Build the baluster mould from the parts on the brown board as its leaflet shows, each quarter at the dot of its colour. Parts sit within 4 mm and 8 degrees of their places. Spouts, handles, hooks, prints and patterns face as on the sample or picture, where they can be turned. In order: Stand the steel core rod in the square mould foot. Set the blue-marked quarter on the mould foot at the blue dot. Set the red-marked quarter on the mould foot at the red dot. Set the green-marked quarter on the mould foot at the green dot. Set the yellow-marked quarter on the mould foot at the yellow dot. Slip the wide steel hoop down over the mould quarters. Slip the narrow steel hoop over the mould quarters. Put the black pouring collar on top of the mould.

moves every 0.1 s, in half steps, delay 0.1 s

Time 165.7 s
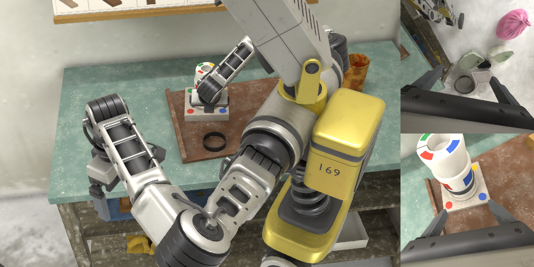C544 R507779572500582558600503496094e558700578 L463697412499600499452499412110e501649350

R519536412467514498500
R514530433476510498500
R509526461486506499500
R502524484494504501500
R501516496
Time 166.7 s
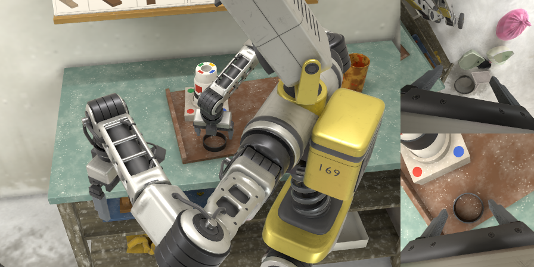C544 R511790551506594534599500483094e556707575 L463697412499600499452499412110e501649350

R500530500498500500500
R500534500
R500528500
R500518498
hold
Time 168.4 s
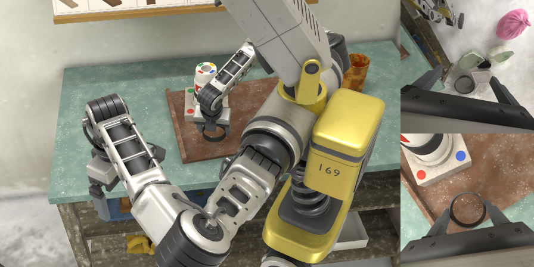C544 R510785553506594533599500484077e557704577 L463697412499600499452499412110e501649350

R484410560
R483410562
R485412564
R484416566
R486426577
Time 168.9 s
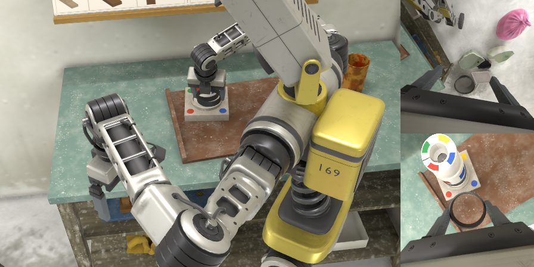C544 R506760568506594533599500484077e565691582 L463697412499600499452499412110e501649350

R490442586
R495462589e519476505
R498480584
R501500566
R501516546
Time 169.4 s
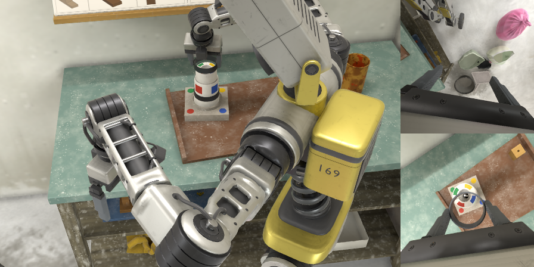C544 R504747591506594533599499483077e571684583 L463697412499600499452499412110e501649350

R502526525
R500526508
R500518500
R500508500
hold
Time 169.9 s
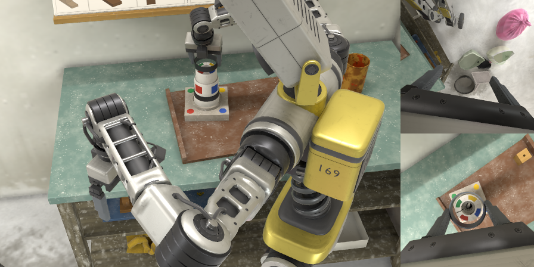C544 R504752597506594533599500483077e572686583 L463697412499600499452499412110e501649350

hold
hold
R499502498
R499504498
R500508498
R502510499
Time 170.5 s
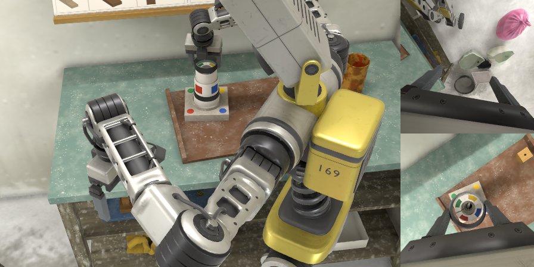C544 R504753597506594533599500483077e571687583 L463697412499600499452499412110e501649350

R500510500
R500510500
R500510500
R500510500
R502512500
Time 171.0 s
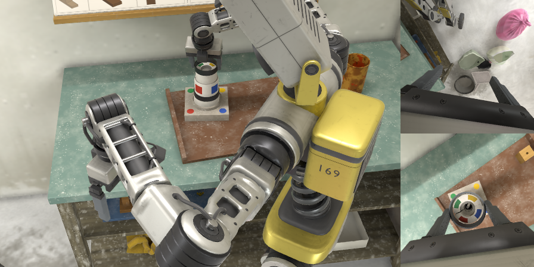C544 R504756597506594533599500483077e571688583 L463697412499600499452499412110e501649350

R502514500
hold
hold
hold
R500514500
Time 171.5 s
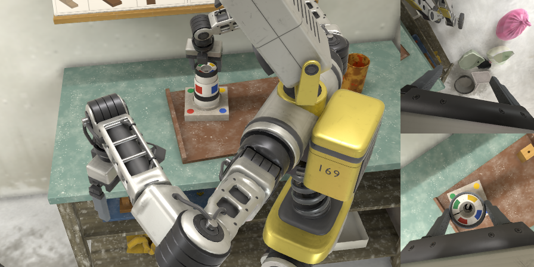C544 R504757597506594533599500483077e571688583 L463697412499600499452499412110e501649350

R502528500
R502532500
R502528500
R502524499
R502520500
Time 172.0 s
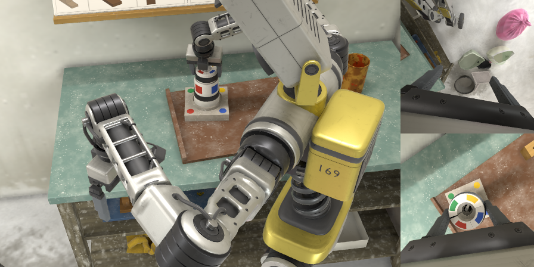C544 R504763597506594533599500483077e570690583 L463697412499600499452499412110e501649350

R502514500
hold
hold
R500504500500500500500
R500500500500500500515
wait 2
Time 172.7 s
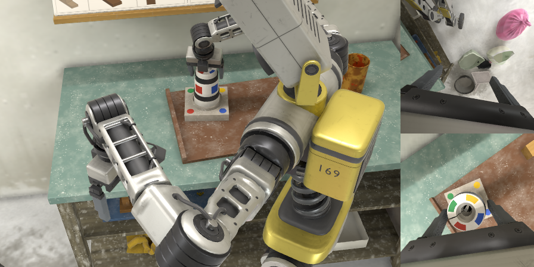C544 R505765597506594534599500484092e570691582 L463697412499600499452499412110e501649350

hold
R498496500
R498480500
R500458498
R504436499
R504424499e516466504
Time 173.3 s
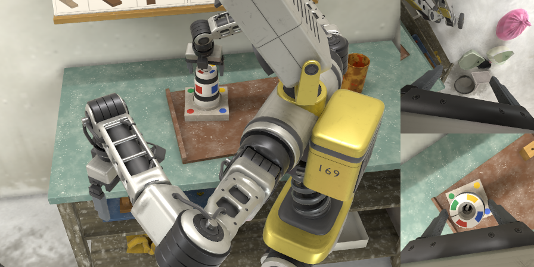C544 R505760597506594534599500484092e571690583 L463697412499600499452499412110e501649350

R511438498498500501500
R523462497496500501492
R546490488487500501500
R567510479481500502488
R587526469472500504500
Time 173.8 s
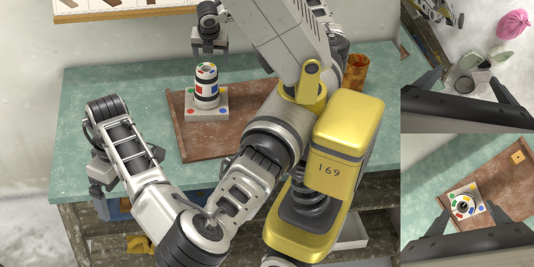C544 R512747595504596527599500484074e584685583 L463697412499600499452499412110e501649350

R600534462468500505494
R602538459472500506500
R602540459479502503500
R602544461485502501500
R600546462489500502500
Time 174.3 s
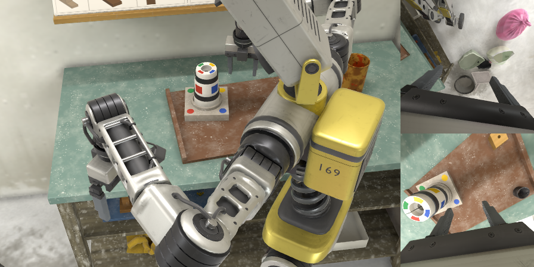C544 R537756585500600506599500483067e607685579 L463697412499600499452499412110e501649350

R598548462
R598550462498500500497e570484457
R597550464500500498497e564482456
R597548464500500500500e557482452
R597548464498500500500e552476453
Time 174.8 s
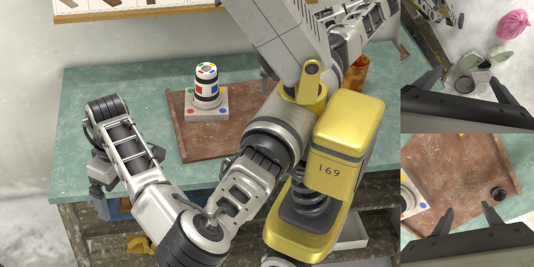C544 R564769575500600501599500483064e627680567 L463697412499600499452499412110e501649350

R593546465
R574542473
R554540480
R529534489
R511528496
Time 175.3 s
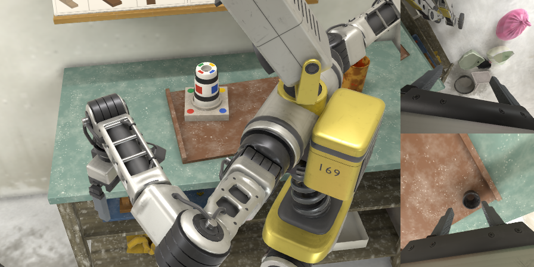C544 R586782566500600500599500483064e636675558 L463697412499600499452499412110e501649350

R502518500
R500508500
R500502500
hold
hold
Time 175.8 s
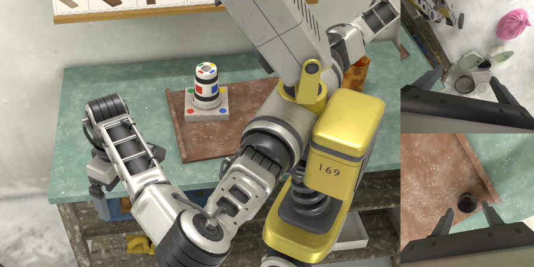C544 R587786566500600500599500483064e634676560 L463697412499600499452499412110e501649350

R500512502
R500526502
R500532500
R500530500e473504526
R500526500e471502526
